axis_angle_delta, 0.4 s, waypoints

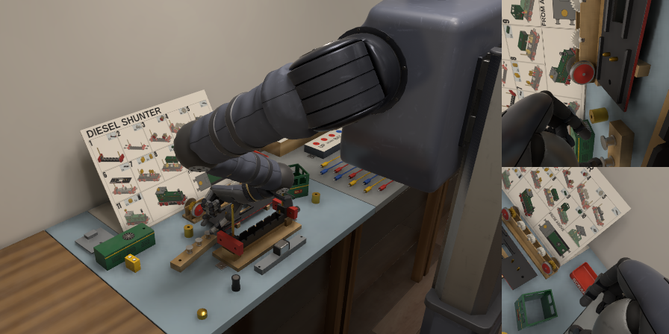R 439 -300 261, 0 0 -100, 94 35 0, 13, tips 15 27 124, 15 67 126, 7 44 74, -10 40 66, -21 39 59. L 488 77 57, 17 72 -67, -97 23 0, 13, tips 15 -27 124, 15 -67 125, 6 -43 75, -10 -40 66, -21 -39 60. Base. Camera -257 766 774, 58 -66 -48, -75 -66 0

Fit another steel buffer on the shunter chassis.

right position: 0.0 0.0 0.0; gripper: 1.3; thumb: 0.0 0.0 0.0; index: 0.0 0.0 0.0; middle: 0.0 0.0 0.0; little: 0.0 0.0 0.0
left position: 0.1 -0.1 -2.4; rotation: -0.71 -0.70 -0.03 0.4; gripper: 1.3; thumb: 0.0 0.0 0.0; index: -0.1 0.0 0.0; middle: 0.0 0.0 0.0; little: 0.1 0.0 -0.1
base: 0.0 0.0 0.0
